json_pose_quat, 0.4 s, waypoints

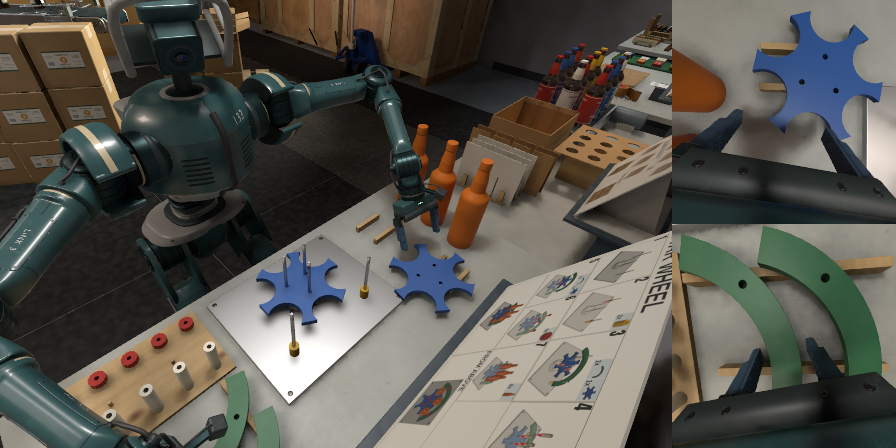R 511 -368 22, -2 27 -96, 100 8 1, 60. L 490 341 63, 41 -4 -91, -26 -96 -7, 110. Base. Camera 765 -373 724, -48 59 -65, 76 65 3
{"right": {"position": [0.511, -0.368, 0.022], "rotation": [0.099, -0.670, -0.729, -0.096], "gripper": 0.060}, "left": {"position": [0.490, 0.341, 0.063], "rotation": [0.008, -0.968, 0.134, -0.212], "gripper": 0.110}, "base": [0.000, 0.000, 0.000]}

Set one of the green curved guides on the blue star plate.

{"right": {"gripper": 0.011}}
